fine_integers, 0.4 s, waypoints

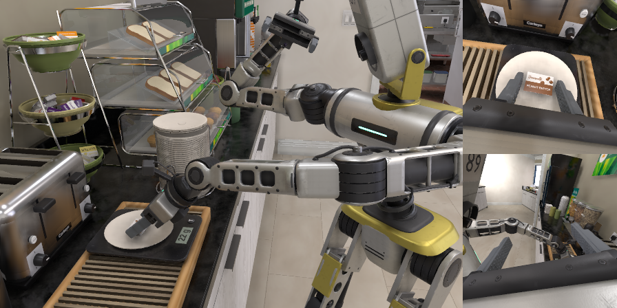R 177 -216 439, 73 67 -7, 64 -66 38, 110. L 590 -224 77, 48 -57 -67, -77 -64 -1, 60. Camera 845 492 562, -53 -75 -40, -82 58 -1
17691,-21616,43890,-18031,-11510,-19644,11000,58960,-22447,7659,23529,-11016,10544,5992

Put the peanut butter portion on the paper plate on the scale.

17694,-21610,43890,-18025,-11512,-19643,11000,58800,-22301,9052,23596,-10912,10561,6492
